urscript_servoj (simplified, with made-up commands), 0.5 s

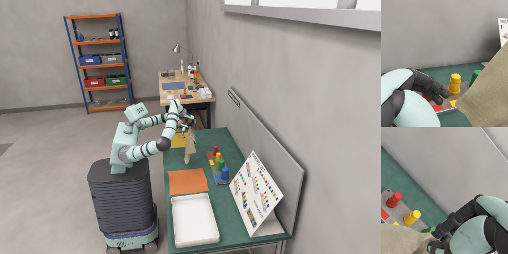R joints 124 58 -52 90 130 -134 107, 561 -128 337, 0 0 -100, 100 0 0, 0, tips 15 30 104, 19 42 105, 4 42 105. L joints 86 56 -42 118 82 -74 120, 551 3 188, 0 -75 -66, -100 0 0, 52, tips 13 -7 104, 18 -71 105, 4 -72 105. Torso joints 123. Base. Camera 411 -1700 1131, 8 89 -45, 99 -12 -4
right: servoj([2.1608, 1.0091, -0.9126, 1.5735, 2.2669, -2.3412, 1.8651])
right: rq_move(255)
right: set_thumb([0.015, 0.030, 0.104])
right: set_index([0.019, 0.042, 0.105])
right: set_middle([0.004, 0.042, 0.105])
left: servoj([1.4963, 0.9746, -0.7326, 2.0664, 1.4329, -1.2965, 2.0939])
left: rq_move(90)
left: set_thumb([0.013, -0.007, 0.104])
left: set_index([0.018, -0.071, 0.105])
left: set_middle([0.004, -0.072, 0.105])
set_torso([0.123])
set_base([0.000, 0.000, 0.0000])

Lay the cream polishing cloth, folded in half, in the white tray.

right: set_thumb([0.014, 0.044, 0.099])
right: set_index([0.017, 0.031, 0.100])
right: set_middle([0.004, 0.037, 0.102])
left: servoj([1.4962, 0.9828, -0.7277, 2.0663, 1.4422, -1.2944, 2.0868])
left: rq_move(89)
left: set_thumb([0.013, -0.006, 0.104])
set_base([0.000, 0.000, 0.0001])
